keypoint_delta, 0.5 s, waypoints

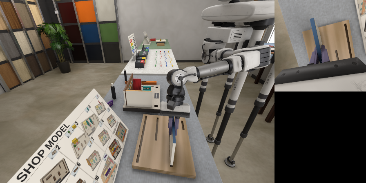R 127 416 384, -7 93 -35, -98 0 20, 10. Base. Camera 549, -2 49 87, 100 5 0

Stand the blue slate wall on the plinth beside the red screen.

R502388537481500499492500506 B500500500
